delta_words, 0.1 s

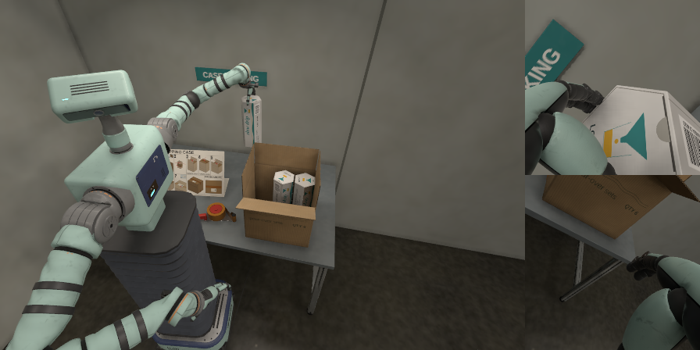R -171 852 352, -1 100 0, 69 1 72, 81, tips 13 -31 89, 18 110 90, 4 111 91. L -66 559 1322, 0 100 1, -25 1 -97, 81, tips 13 16 100, 18 -96 100, 4 -95 103. Base. Camera 1157, 0 64 77, 100 0 0

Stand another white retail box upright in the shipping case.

R right 0 tipaway 0t500500500i500500500m500500500 L right 30 up 37 near 24 cw 3t499474505i499517504m500516502 B500500500
